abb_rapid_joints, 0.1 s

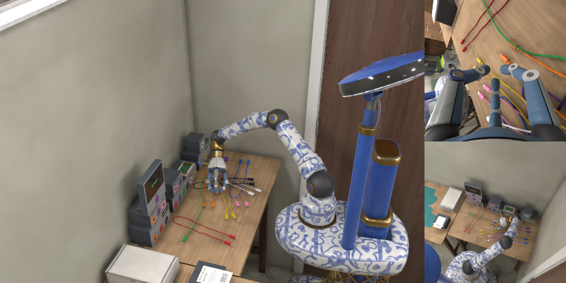R joints 54 58 39 79 9 78 56, 516 -98 906, -10 74 -66, 9 -65 -75, 22, tips 0 -19 146, 17 9 146, -17 10 147. Torso joints 508. Base. Camera 140 1453 2189, 20 -82 -54, -98 -21 -4
MoveAbsJ [53.5,57.8,38.7,78.5,9.1,78.2,55.8], vmax, fine, tool0;
g_MoveTo 22.3;
Set_thumb [0.0,-19.1,146.2];
Set_index [16.6,9.4,146.4];
Set_middle [-16.6,10.0,146.5];
Set_torso [508.1];
Set_base [0.0,0.0,0.0];

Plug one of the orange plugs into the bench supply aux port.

MoveAbsJ [53.4,58.0,38.4,79.2,9.1,77.2,55.7], vmax, fine, tool0;
Set_thumb [0.0,-19.2,146.2];
Set_index [17.1,10.2,147.1];
Set_base [0.1,0.0,0.0];
